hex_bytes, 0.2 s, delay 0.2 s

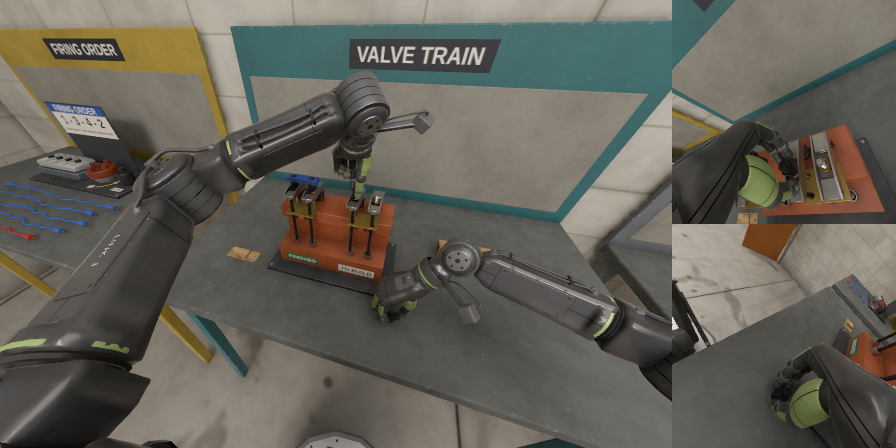R 130 514 269, 1 100 0, -100 1 0, 12, tips 15 31 124, 24 56 126, 6 59 125, -10 43 56, -22 42 51. L 49 272 451, 0 100 -1, 3 -1 -100, 26, tips 15 -27 124, 24 -67 125, 6 -67 125, -10 -40 66, -21 -39 60. Base. Camera 534, 0 64 77, 100 0 0

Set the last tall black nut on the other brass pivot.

800800800800800800FFF8008008008008008008008008008008008008008008008057F980181A7FF7FFD838017F280080081580180181B802800800800800800800800800800
